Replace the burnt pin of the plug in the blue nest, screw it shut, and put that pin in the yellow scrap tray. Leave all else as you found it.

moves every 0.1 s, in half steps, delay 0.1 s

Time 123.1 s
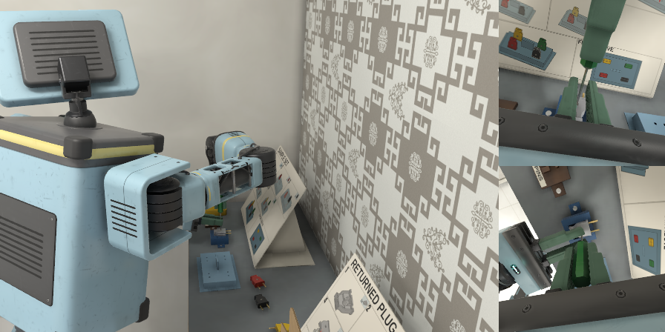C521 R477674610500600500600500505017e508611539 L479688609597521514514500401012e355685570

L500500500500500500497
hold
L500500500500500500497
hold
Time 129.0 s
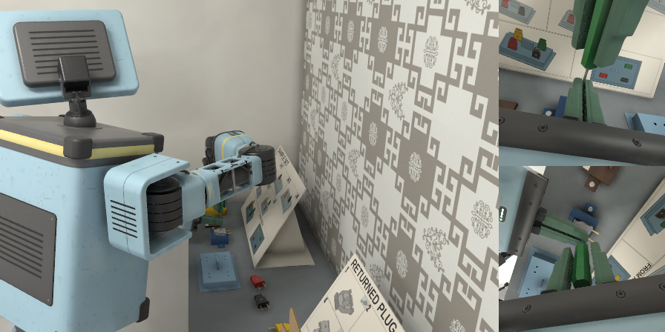C521 R477675610500600500561500580025e507609540 L479688609597521514514500401002e356685570

R500502500500392500500
R500502500498388501500
R500500500498388501500
R500500500501388502500
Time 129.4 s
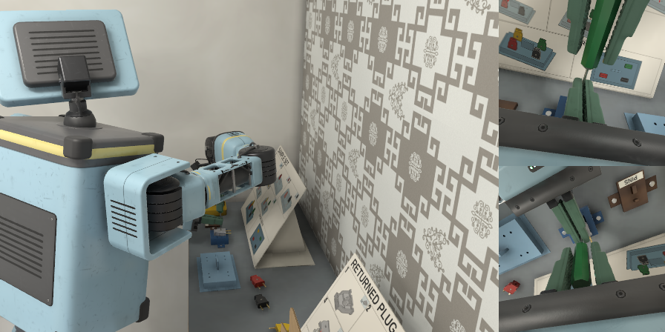C521 R477675610500600500484500599025e507610540 L479688609597521514514500401002e355685570

R500500500501388502500
R500500500500388500500
R501500502500386500500
R500500500500386500500
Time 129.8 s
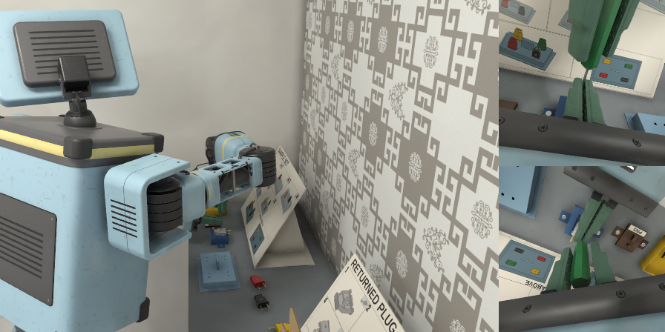C521 R477675610500600500415500553025e507610539 L479688609597521514514500401002e355685570

R500500500500388500500
R500500500498388501500
R500500500498388501500
R500500500501388502500
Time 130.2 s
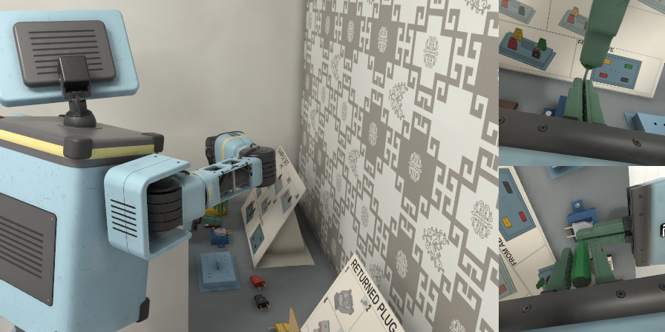C521 R477675610500600500405500470025e507611540 L479688609597521514514500401002e355685570

R500500500501388502500
R500500500500388500500
R500500500500388500500
R500502500498386501500
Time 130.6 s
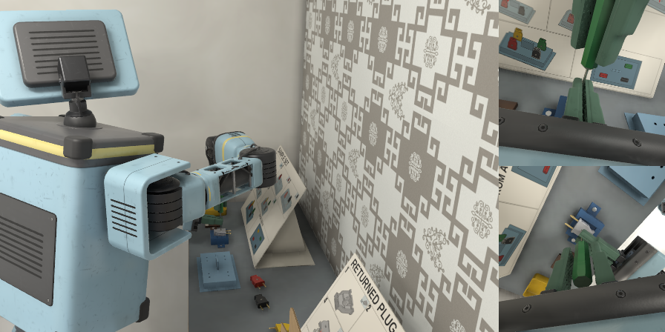C521 R477675610500600500460500408025e508611539 L479688609597521514514500401002e355685570

R500502500498386501500e499494503
R500500500500388500500
R500498500500388500500
R500498500500396500500
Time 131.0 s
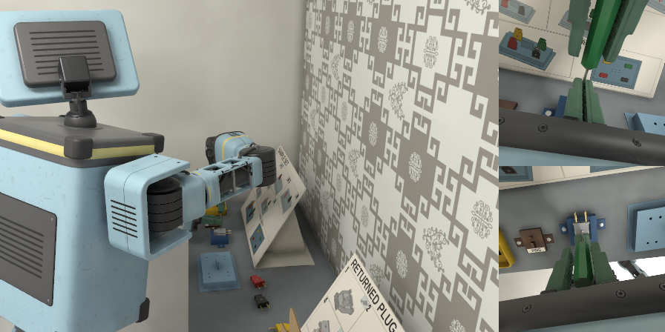C521 R477675610500600500534500406025e508610540 L479688609597521513514500401002e356685570

R500500500500436500500
R500502500500478500474
hold
hold
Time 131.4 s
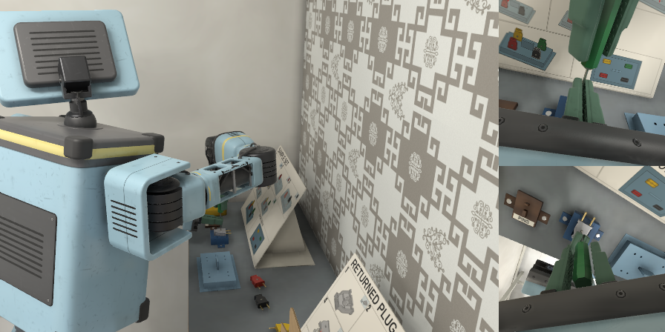C521 R477675610500600500575500434018e508610539 L479688609597521514514500401002e356685570

hold
R500500500500508500500
R500502500500546500500
R500504500500590500500
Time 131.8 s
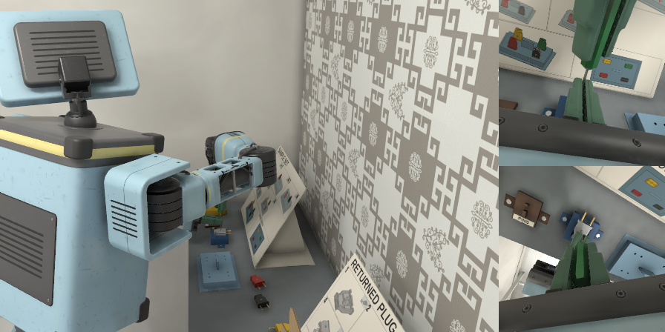C521 R477675610500600500573500432017e508610539 L479688609597521513514500401002e356685570

R498504501500610500500
R498504501500612500500 L500500500
R500504500500612500500
R500504500502612499500
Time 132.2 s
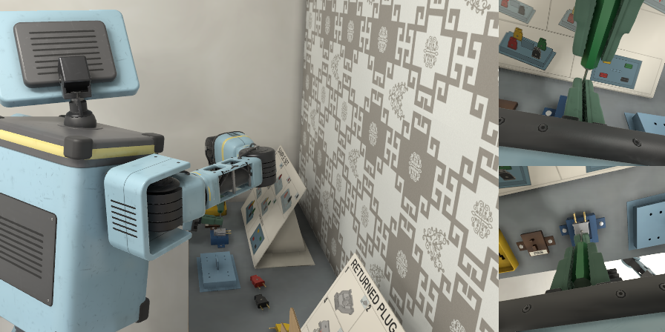C521 R477675610500600500496500400017e507611540 L479688609597521514514500401003e356685570

R500504500502614499500
R501504502500614500500
R501504502500612500500e499496498
R500504500502612499500
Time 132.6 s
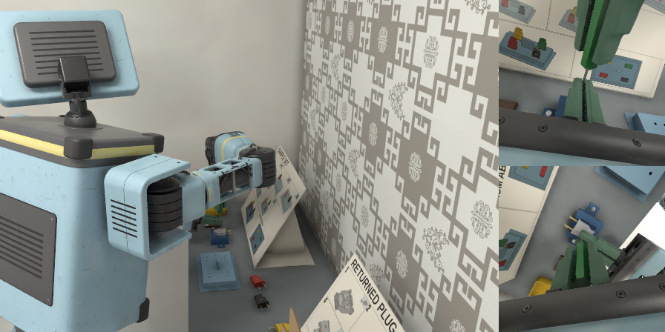C521 R477675610500600500429500430017e507611540 L479688609597521514514500401003e356685570

R500504500502614499500
R501504502502614499500
R501504502500612500500
R501504502500612500500
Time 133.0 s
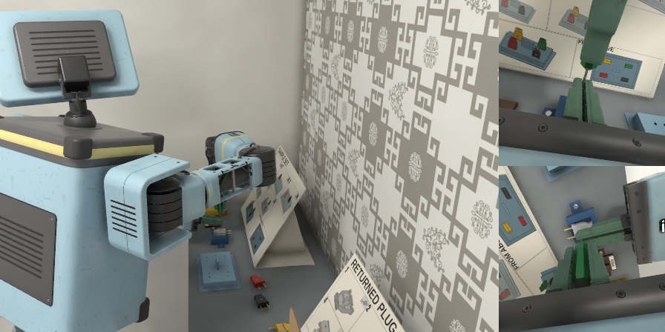C521 R477675610500600500400500508017e507610539 L479688609597521514514500401003e356685570

R500504500502614499500
R500504500502614499500
R501504502500612500500
R501504502500612500500
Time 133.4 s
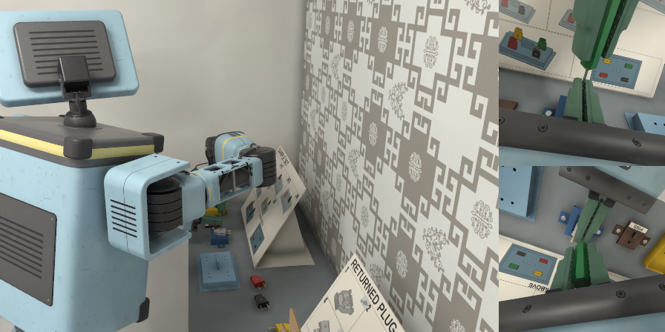C521 R477675610500600500449500586017e507611539 L479688609597521514514500401003e356685570

R500504500499614498500e498494501
R500502500500614500500
R500504500500612500500
R500504500500604500500
